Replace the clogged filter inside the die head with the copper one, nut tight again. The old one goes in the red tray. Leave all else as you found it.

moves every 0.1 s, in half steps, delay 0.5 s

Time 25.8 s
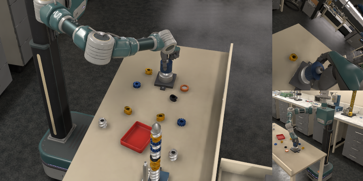C541 R529763598500600500526500596051t515514624i524581626m506580626r490540566l479539559e463691528

R496502501496390499500r500500497l500500498
R496502501496392501500r500500497l500500498
R496502499496392501500
R498504498496390499500i500490499r500501498l500501498
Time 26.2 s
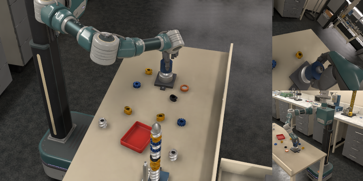C541 R529762598500600500488500599048t515517624i524580625m506579625r490540563l479540557e469695534

R497504497495390497500
R497502497495392497500
R497502497496392499500i499491499m500490498r499501499l500501499
R499502496496390499500
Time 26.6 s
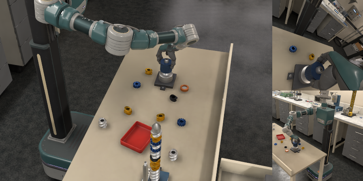C541 R529762599500600501422499563048t515516624i523579625m506578625r490540559l479540554e481696552

R499502496495390497500
R500502498497390497500t503521496m501491498r500501499l500500499
R500502498497392497500
R502502498497392497500
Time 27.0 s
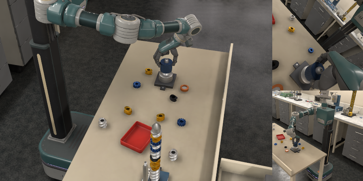C541 R529762599500600502400500491048t514515624i524578625m506577625r490541558l479541552e487693566

R502502498498390498500e489452470
R502502498500390498500
R502500500500390498500
R500500500500392498500e471480435
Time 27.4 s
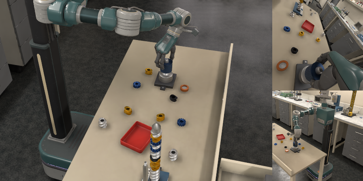C541 R529762598499600501435500424048t515515625i524578625m505577625r490542557l478542551e488688568

R500500500500392498500
R500500500500390498500
R500500502500390498500
R498498502500390498500
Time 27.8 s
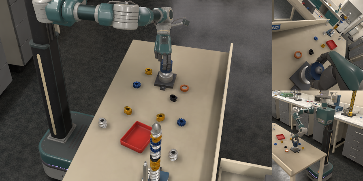C541 R529762598499600500506500400048t515515624i524578625m506577625r490543556l478542551e486678563

R498498502500390498500
R497498503502396498500
R497498503502430498500
R497498503502470498500t499521496
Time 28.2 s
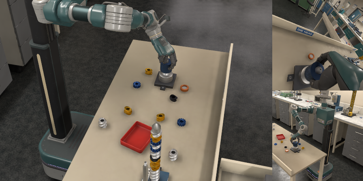C541 R529762597499600500574501433048t516515624i524578625m506577625r490543556l478542551e479673549

hold
hold
hold
hold
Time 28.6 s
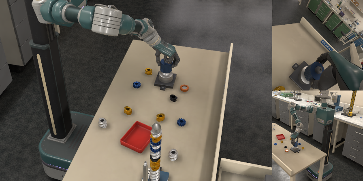C541 R530762597499600499600501502048t517515624i524579625m506577625r490543556l478542551e469669537

hold
R495500503
hold
hold
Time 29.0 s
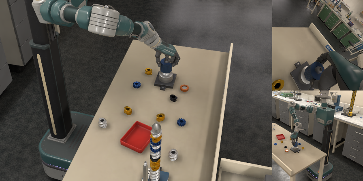C541 R530762597500600500599500515048t516516624i524579625m506578626r490543556l478542551e468668535

hold
R497500503500502500500t500511499i499494500m500494499
R498500502500508500500t500501500i500499500m500499500e502518498
R498500502500522500500t500499500i500501500m500501500e503534495
R498500502500540500500t501499500i500501500m500501500
R499502504502568500500t501498500i500502500m500502500
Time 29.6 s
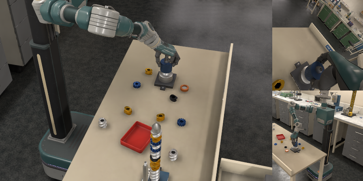C541 R529762597500600500599500515048t515517624i524580625m506578626r490543556l478542551e468668535

R501500506502592500500t501497500i500502500m500502500
R501500504500606502500t501493500i500507500m500506500r500498502l500499501e551522564
R501500504500610502500t500494500i499505500r500498506l501498505
R499500504500610500500i499501500m500503500r500500505l500499504
